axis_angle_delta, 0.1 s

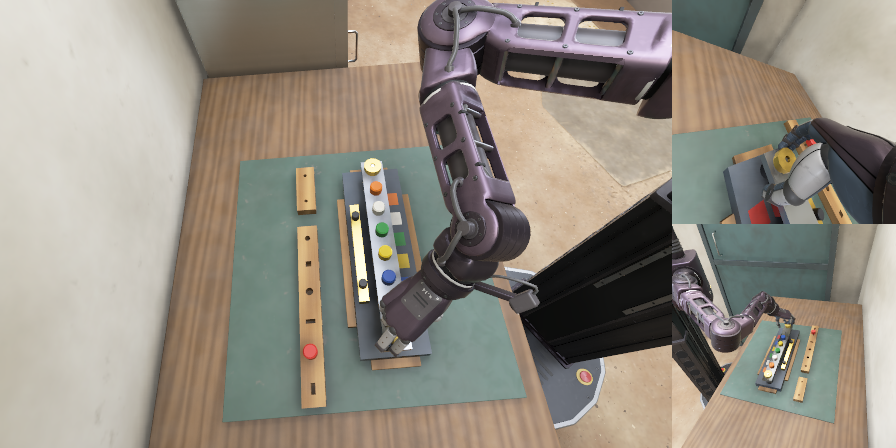R 449 -196 82, 0 1 -100, 100 7 0, 48, tips 13 10 105, 20 69 105, 7 74 106, -8 34 55, -18 33 50. Base. Camera 574 -167 599, -24 -40 -89, -82 56 -3

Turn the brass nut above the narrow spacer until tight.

position: 0.1 -1.2 0.1; rotation: -0.32 -0.11 -0.94 0.2; gripper: 4.8; thumb: 0.0 -0.1 0.0; index: 0.0 -0.1 0.0; middle: -0.2 -0.2 0.0; ring: 0.0 0.0 -0.1; little: 0.0 0.0 0.0
base: 0.0 0.0 0.0
